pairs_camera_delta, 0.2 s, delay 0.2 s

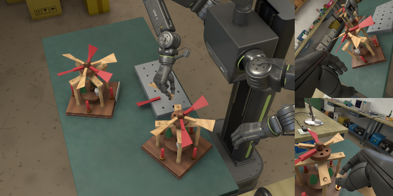R 89 -16 1358, 36 80 47, -67 58 -47, 1, tips 13 29 105, 14 49 105, 5 38 52, -8 36 47, -18 35 43. L 319 143 1156, 1 66 76, 96 20 -19, 36, tips 12 -15 104, 18 -63 105, 3 -64 105, -10 -64 102, -23 -66 92. Base. Camera 1233, -1 -66 -75

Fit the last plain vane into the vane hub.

R: position x=+10 y=-5 z=-50 rotation rx=+0.1 ry=+12.2 rz=+15.2 grip=-1 thumb thumb_x=+1 thumb_y=+9 thumb_z=-3 index index_x=+1 index_y=-9 index_z=-3 middle middle_x=+0 middle_y=+0 middle_z=+0 ring ring_x=+0 ring_y=+0 ring_z=+0 little little_x=+0 little_y=+0 little_z=+0 | L: position x=+0 y=+0 z=+0 grip=+1 thumb thumb_x=+0 thumb_y=+0 thumb_z=+0 index index_x=+0 index_y=+0 index_z=+0 middle middle_x=+0 middle_y=+0 middle_z=+0 ring ring_x=+0 ring_y=-1 ring_z=+0 | base forward=+0 left=+0 turn_left=+0.0
